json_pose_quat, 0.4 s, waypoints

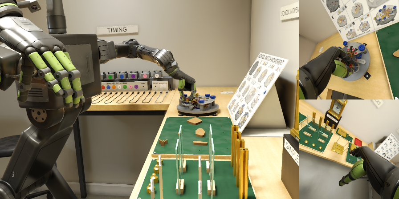R 349 -457 254, 0 0 -100, 100 0 0, 96, tips 15 -12 123, 21 106 124, 4 106 125, -13 107 122, -28 104 102. L 382 416 62, 1 1 -100, -81 -59 -2, 11, tips 15 -30 125, 24 -56 126, 6 -57 125, -10 -40 66, -21 -39 59. Base. Camera 684 -835 344, -36 91 -21, 93 35 -5
{"right": {"position": [0.349, -0.457, 0.254], "rotation": [0.001, -0.707, -0.707, 0.000], "gripper": 0.096, "thumb": [0.015, -0.012, 0.123], "index": [0.021, 0.106, 0.124], "middle": [0.004, 0.106, 0.125], "ring": [-0.013, 0.107, 0.122], "little": [-0.028, 0.104, 0.102]}, "left": {"position": [0.382, 0.416, 0.062], "rotation": [0.008, -0.890, 0.455, -0.004], "gripper": 0.011, "thumb": [0.015, -0.030, 0.125], "index": [0.024, -0.056, 0.126], "middle": [0.006, -0.057, 0.125], "ring": [-0.010, -0.040, 0.066], "little": [-0.021, -0.039, 0.059]}, "base": [0.000, 0.000, 0.000]}

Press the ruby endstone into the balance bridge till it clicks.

{"left": {"position": [0.382, 0.415, 0.062], "gripper": 0.000, "thumb": [0.015, -0.037, 0.124], "index": [0.023, -0.054, 0.125], "middle": [0.006, -0.058, 0.124], "ring": [-0.010, -0.040, 0.063], "little": [-0.021, -0.040, 0.057]}}
